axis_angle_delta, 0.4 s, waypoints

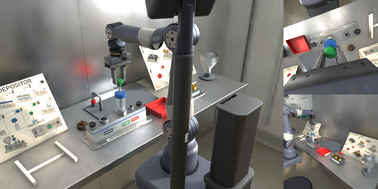R 413 27 1161, 0 0 -100, 0 100 0, 38. Base. Camera -495 692 1647, 67 -59 -45, -67 -74 -2

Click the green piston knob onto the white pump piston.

position: 0.0 0.0 -0.7; rotation: 0.25 0.67 -0.70 0.7; gripper: 2.9
base: 0.0 0.0 0.0
